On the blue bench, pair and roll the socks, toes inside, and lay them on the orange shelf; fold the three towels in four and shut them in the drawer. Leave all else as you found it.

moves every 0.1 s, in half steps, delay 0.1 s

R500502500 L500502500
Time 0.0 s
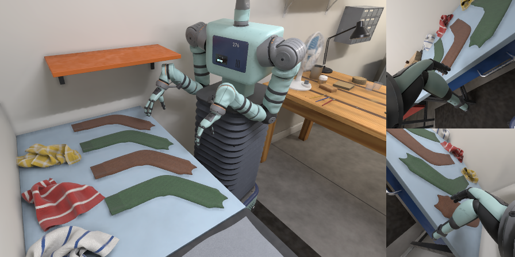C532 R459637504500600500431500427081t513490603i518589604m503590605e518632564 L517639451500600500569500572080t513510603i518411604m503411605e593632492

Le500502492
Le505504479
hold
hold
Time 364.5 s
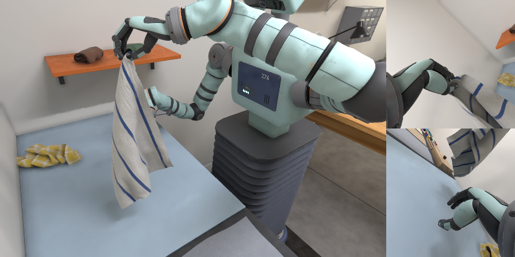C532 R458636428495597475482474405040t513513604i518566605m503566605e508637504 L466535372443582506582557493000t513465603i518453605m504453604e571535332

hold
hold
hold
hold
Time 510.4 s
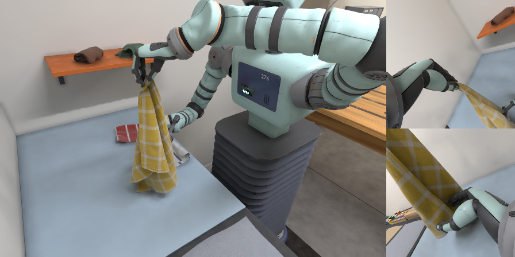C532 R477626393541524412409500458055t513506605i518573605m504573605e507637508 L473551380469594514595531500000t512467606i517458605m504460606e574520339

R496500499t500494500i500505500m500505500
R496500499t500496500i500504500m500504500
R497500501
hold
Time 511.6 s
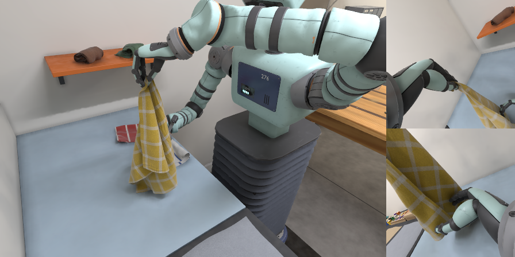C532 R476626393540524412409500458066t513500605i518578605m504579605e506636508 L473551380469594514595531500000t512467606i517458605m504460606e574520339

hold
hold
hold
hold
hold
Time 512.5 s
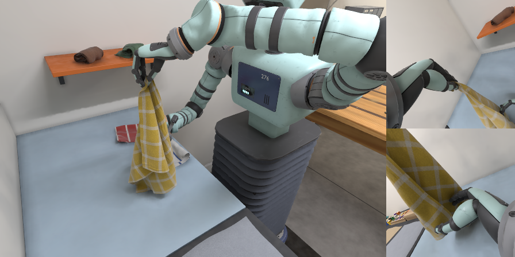C532 R477626392540524412409500458066t513500605i518578605m504579605e506636507 L473551380469594514595531500000t512467606i517458605m504460606e574520339

R510500485
R512500486
R511502488
R511502488
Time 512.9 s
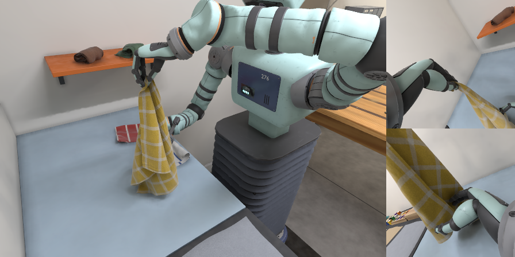C532 R479626389540524412409500458066t513500605i518579605m504579605e508637504 L473551380469594514595531500000t512467606i517458605m504460606e574520339

hold
hold
hold
Ri500499500
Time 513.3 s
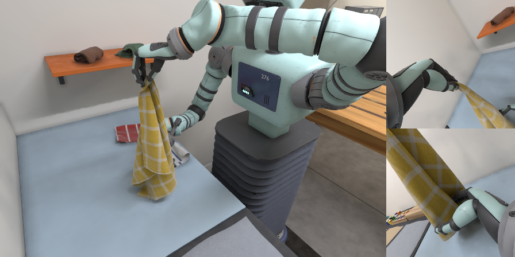C532 R479626388540524412409500458066t513500605i518579605m504579605e508638503 L473551380469594514595531500000t512467606i517458605m504460606e574520339

R503502499t500505501i500496501m500498500
Rt500501500i500497500
Rt500501500m500499500
Rt500505500i500497500m500499500
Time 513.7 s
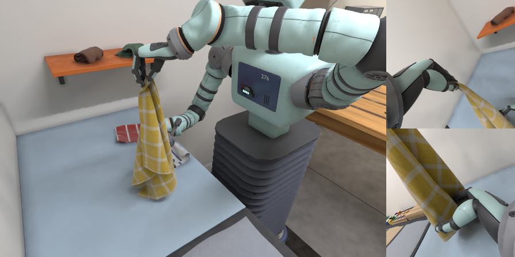C532 R479626388540524412409500458061t513502605i518575605m504577605e508638503 L473551380469594514595531500000t512467606i517458605m504460606e574520339

Rt500511500i500493500m500496500
Rt500512500i500493500
Rt500510500i500493500m500495500
Rt500509498i500493499m500493499
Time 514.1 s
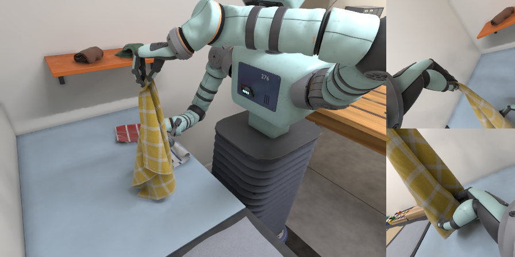C532 R479626388540524412409500458045t513513605i518568605m504573605e508638503 L473551380469594514595531500000t512467606i517458605m504460606e574520339

Rt500505499m500493500
Rt500502499
Rt500496500i500502500m500499500
Rt500493501i500505501m500501500
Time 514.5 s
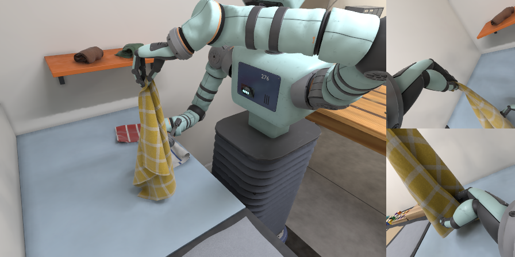C532 R479626388540524412409500458035t513518604i518563605m504567605e508638503 L473551380469594514595531500000t512467606i517458605m504460606e574520339

Rt500492501i500505501m500502500
hold
Rt500497500
hold
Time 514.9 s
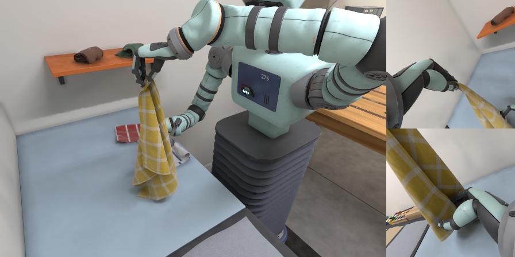C532 R479626388540524412409500458046t513510605i518568606m504568605e508638503 L473551380469594514595531500000t512467606i517458605m504460606e574520339

hold
Rt500502500i500499500
Rt500507500i500496500m500498500
Rt501511498i500493499m500496499
Rt501513498i500492499m500495499
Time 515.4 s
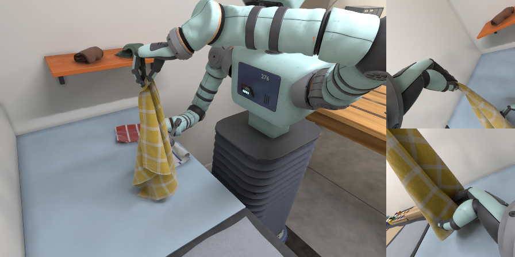C532 R479626388540524412409500458041t513513605i518566606m504568605e508638503 L473551380469594514595531500000t512467606i517458605m504460606e574520339

Rt501512498i500492499m500494499
Ri500494499m500495500
Rt500506499i500495499m500495500
Rt500505499i500495499m500495500
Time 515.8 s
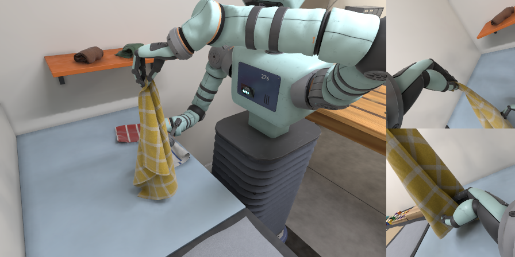C532 R479626388540524412409500458020t514526603i518557604m504561604e508638503 L473551380469594514595531500000t512467606i517458605m504460606e574520339

R504502501m500496500
Rt500504500i500496500m500496500
Rt500503500
Rt500504500i500497500m500497500
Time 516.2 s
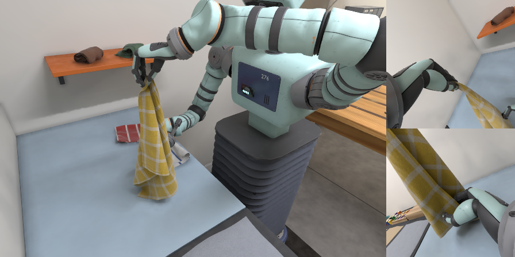C532 R480626388540524412409500458011t514531602i518552604m504556604e509638502 L473551380469594514595531500000t512467606i517458605m504460606e574520339

Rt500504499i500496499m500497499
Rt500504499m500496499
Ri500497499
Rm500498500
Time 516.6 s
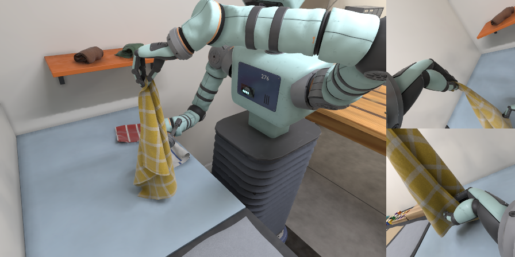C532 R480626388540524412409500458003t514535601i518548603m504552604e509638502 L473551380469594514595531500000t512467606i517458605m504460606e574520339

Rt500502500
Ri500498500m500499500
Rm500498500
R503500499t500502499i499497500
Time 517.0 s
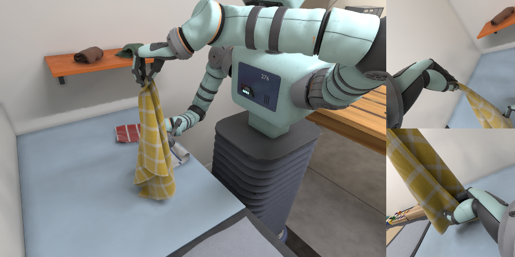C532 R480626388540524412409500458001t514536602i518548603m504550604e509638502 L473551380469594514595531500000t512467606i517458605m504460606e574520339

Rt500503499m500498500
Ri500497499
Rt500504499i500496499
Rm500499500
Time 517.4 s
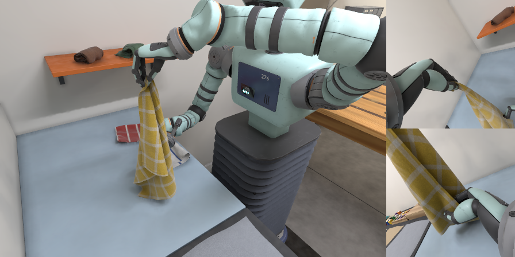C532 R480626388540524412409500458000t514536602i517547604m504549604e509638502 L473551380469594514595531500000t512467606i517458605m504460606e574520339

hold
Rm500498500
Rt500505499i500496499
hold
Rt500505498i500495498
R501502503t500506498m500498499
